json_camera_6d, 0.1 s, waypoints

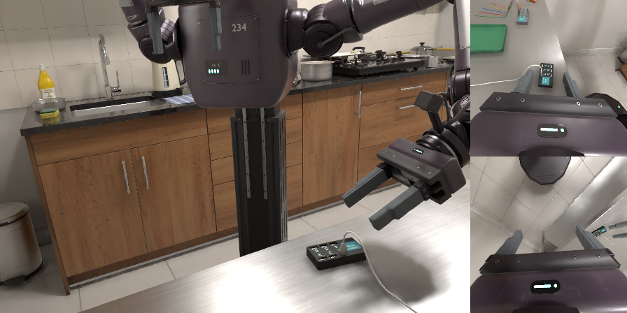R -92 -209 678, 6 94 33, 94 5 -33, 110. L 185 74 514, -80 59 -2, -25 -30 92, 60. Camera 1177, -6 -94 -32
{"right": {"position": [-0.092, -0.209, 0.678], "rotation": [0.327, -0.329, 0.886, 0.943, 0.052, -0.328], "gripper": 0.110}, "left": {"position": [0.185, 0.074, 0.514], "rotation": [-0.537, -0.745, -0.395, -0.253, -0.304, 0.918], "gripper": 0.060}}

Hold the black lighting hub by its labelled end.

{"right": {"position": [-0.092, -0.209, 0.679], "rotation": [0.327, -0.328, 0.886, 0.943, 0.051, -0.329], "gripper": 0.110}, "left": {"position": [0.177, 0.108, 0.516], "rotation": [-0.539, -0.738, -0.405, -0.259, -0.312, 0.914], "gripper": 0.054}}
